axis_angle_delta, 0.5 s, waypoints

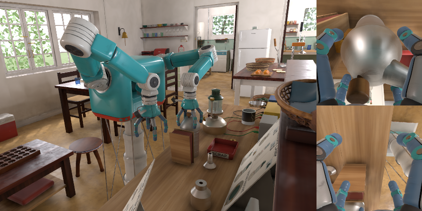R 319 -252 215, 1 0 -100, -75 67 0, 104, tips 0 -59 123, 59 0 123, 0 59 123, -59 0 123. L 372 3 179, 0 0 -100, -75 67 0, 103, tips 0 60 124, 57 0 124, 0 -56 123, -58 0 123. Base. Camera 813 -929 587, -53 79 -29, 84 55 -4

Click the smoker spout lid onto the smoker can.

right position: 0.0 0.0 0.0; rotation: 0.94 0.33 0.04 0.5; thumb: 0.0 0.0 0.0; index: 0.1 0.0 0.0; middle: 0.0 0.0 0.0; ring: 0.0 0.0 0.0
left position: -0.1 0.4 9.0; rotation: 0.96 0.26 0.11 0.1; gripper: 12.6; thumb: 0.0 1.2 -0.1; index: 1.6 0.0 0.0; middle: 0.0 -1.7 0.0; ring: -1.4 0.0 0.0
base: 0.1 0.0 0.0
